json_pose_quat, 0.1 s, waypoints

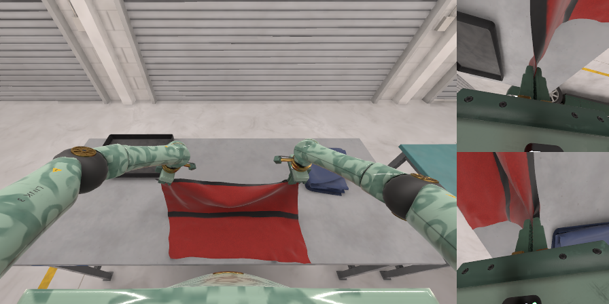R 505 -270 1015, 5 0 -100, 100 2 5, 3. L 502 280 1028, 4 50 -87, -100 0 -5, 2. Base. Head 0 49. Camera 91 0 1677, 66 0 -75, 0 -100 0
{"right": {"position": [0.505, -0.270, 1.015], "rotation": [0.018, 0.701, 0.713, 0.017], "gripper": 0.003}, "left": {"position": [0.502, 0.280, 1.028], "rotation": [0.199, -0.688, 0.678, 0.166], "gripper": 0.002}, "base": [0.000, 0.000, 0.000], "head": [-0.002, 0.850]}

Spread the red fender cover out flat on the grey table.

{"right": {"position": [0.505, -0.270, 1.016], "rotation": [0.017, 0.701, 0.713, 0.018], "gripper": 0.005}, "left": {"position": [0.502, 0.280, 1.029], "rotation": [0.200, -0.688, 0.677, 0.165], "gripper": 0.000}, "base": [0.000, -0.001, 0.000], "head": [-0.005, 0.850]}
